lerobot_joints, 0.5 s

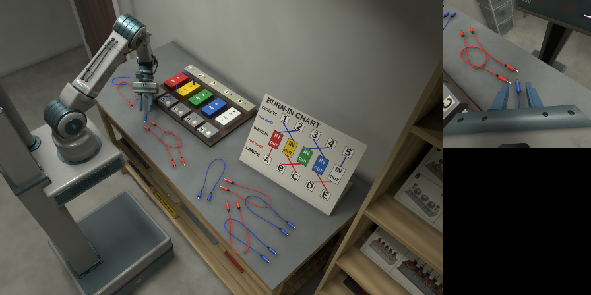R joints -2 55 29 103 -34 79 9, 410 92 51, -52 -49 -70, -69 72 0, 34. Torso joints 539. Base. Camera -138 -1042 1164, 44 49 -75, 74 -67 -1
{"j1.pos": -1.7, "j2.pos": 54.8, "j3.pos": 29.0, "j4.pos": 103.1, "j5.pos": -33.8, "j6.pos": 79.1, "j7.pos": 8.7, "grip.pos": 31, "t1.pos": 539.3, "forward.pos": 0.0, "left.pos": 0.0, "turn_left.pos": 0.0}

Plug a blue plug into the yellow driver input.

{"j1.pos": -2.3, "j2.pos": 58.0, "j3.pos": 28.3, "j4.pos": 105.7, "j5.pos": -38.9, "j6.pos": 74.6, "j7.pos": 9.7, "grip.pos": 22, "t1.pos": 539.1, "forward.pos": 0.1, "left.pos": 0.0, "turn_left.pos": 0.0}
